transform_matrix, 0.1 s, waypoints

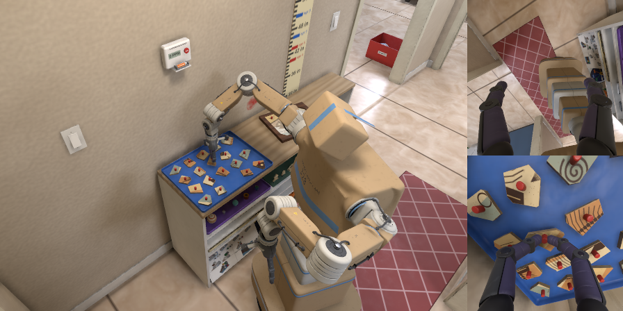R 382 -512 46, 0 0 -100, 2 100 0, 6, tips 0 -13 146, 0 10 146. L 372 165 182, 1 0 -100, 0 -100 0, 126, tips 0 75 146, 0 -74 147. Base. Camera 664 690 1286, -22 -68 -70, -95 30 1
right matrix: -1.000 0.024 0.001 0.382 0.024 1.000 0.001 -0.512 -0.001 0.001 -1.000 0.046; gripper: 0.006; thumb: 0.000 -0.013 0.146; index: 0.000 0.010 0.146
left matrix: 1.000 -0.002 0.007 0.372 -0.002 -1.000 -0.002 0.165 0.007 0.002 -1.000 0.182; gripper: 0.126; thumb: 0.000 0.075 0.146; index: 0.000 -0.074 0.147
base: 0.000 0.000 0.000

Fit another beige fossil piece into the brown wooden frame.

right matrix: -1.000 0.024 -0.002 0.381 0.024 1.000 0.000 -0.512 0.002 0.000 -1.000 0.047; gripper: 0.000; thumb: 0.000 -0.003 0.141; index: 0.000 -0.005 0.139
left matrix: 1.000 -0.002 0.007 0.371 -0.002 -1.000 -0.003 0.165 0.007 0.003 -1.000 0.181
base: 0.000 0.000 0.001
